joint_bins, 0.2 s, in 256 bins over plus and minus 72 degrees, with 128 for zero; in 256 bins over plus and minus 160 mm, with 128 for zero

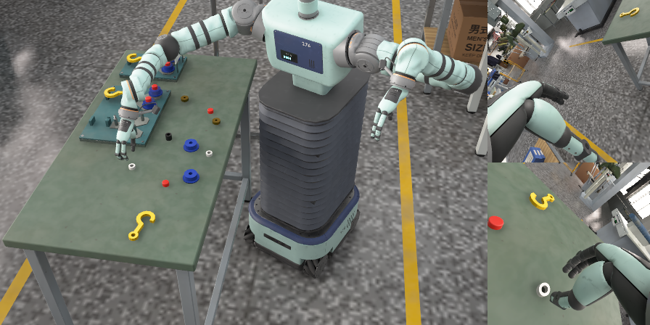R joints 69 55 -47 70 83 -67 34, 688 -287 865, 0 0 -100, 98 21 0, 34, tips 13 16 104, 17 62 105, 3 63 105. L joints -10 89 57 119 125 -107 61, 392 427 1088, 0 0 -100, -100 0 0, 81, tips 13 10 103, 18 -89 104, 3 -89 105. Torso joints 185. Base. Camera 1575 824 2022, -60 -44 -66, -58 82 -2

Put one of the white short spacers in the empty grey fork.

126 127 128 127 126 131 127 107 128 128 128 128 128 128 128 128 128 128 128 128 128 128 128 128 255 128 128 128 128 128 128 128 128 128 128 128 128 128
